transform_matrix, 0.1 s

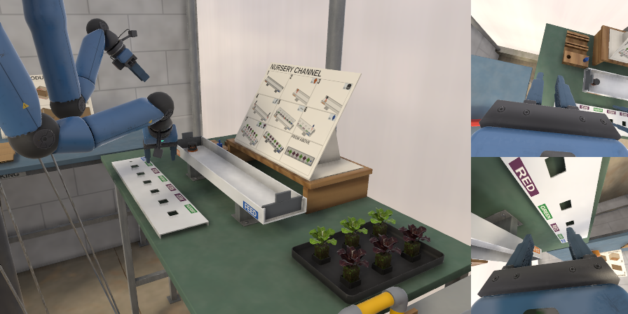R 359 196 945, -12 56 -82, -98 -19 1, 66. L 279 537 1151, 59 27 -76, 42 -91 0, 26. Base. Camera 502 -929 1321, 8 94 -33, 100 -9 -2
right matrix: 0.156 -0.981 -0.116 0.359 -0.802 -0.194 0.565 0.196 -0.577 0.006 -0.817 0.945; gripper: 0.066
left matrix: 0.691 0.425 0.585 0.279 0.327 -0.905 0.271 0.537 0.645 0.004 -0.764 1.151; gripper: 0.026
base: 0.000 0.000 0.000

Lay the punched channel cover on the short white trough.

right matrix: 0.285 -0.932 -0.223 0.349 -0.741 -0.362 0.566 0.209 -0.608 0.004 -0.794 0.928
left matrix: 0.691 0.424 0.585 0.279 0.327 -0.905 0.271 0.537 0.645 0.004 -0.764 1.151
